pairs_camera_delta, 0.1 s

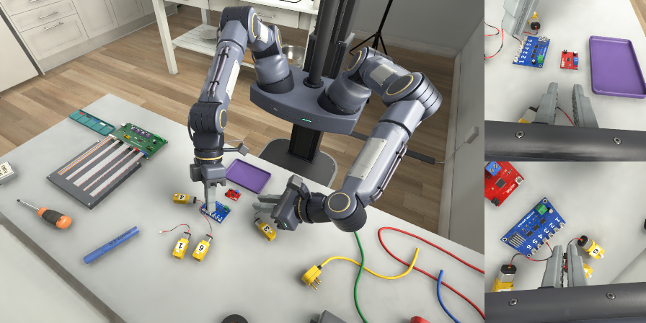R -82 113 645, -2 95 30, 40 28 -87, 5. L 48 109 669, -73 4 68, 50 -65 57, 18. Camera 610, -1 -67 -74

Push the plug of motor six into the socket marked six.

R: position x=-8 y=-6 z=+6 rotation rx=+2.0 ry=-9.2 rz=+0.8 grip=-3 | L: position x=-7 y=-1 z=-2
